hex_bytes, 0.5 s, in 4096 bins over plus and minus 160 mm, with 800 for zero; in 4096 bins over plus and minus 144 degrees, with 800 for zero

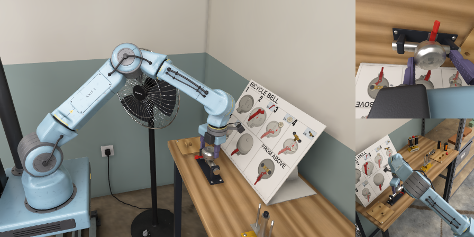R 136 556 817, 0 100 0, -55 0 83, 65. Camera 642, 0 45 89, 100 -1 0

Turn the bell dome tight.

7A37C17CA80080074F000
